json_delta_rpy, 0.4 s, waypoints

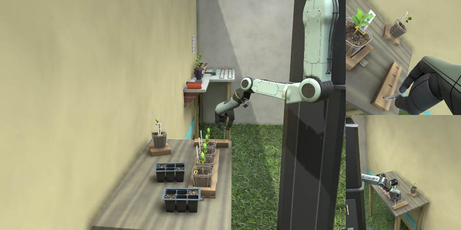R -48 -411 106, -22 -6 -97, 27 -96 0, 3, tips 19 40 149, 22 72 150, 8 53 89, -14 49 79. Base. Camera 1457 215 633, -82 -51 -27, -52 85 -3

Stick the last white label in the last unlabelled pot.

{"arm": {"position": {"x": 0.3, "y": 0.3, "z": 0.5}, "rotation": {"roll": -0.2, "pitch": 0.1, "yaw": 0.0}, "grip": 0.00, "thumb": {"thumb_x": 0.0, "thumb_y": 7.0, "thumb_z": -1.0}, "index": {"index_x": 0.0, "index_y": -4.0, "index_z": 0.0}, "middle": {"middle_x": 0.0, "middle_y": 0.0, "middle_z": -0.6}, "ring": {"ring_x": 0.0, "ring_y": 0.0, "ring_z": -0.3}}}
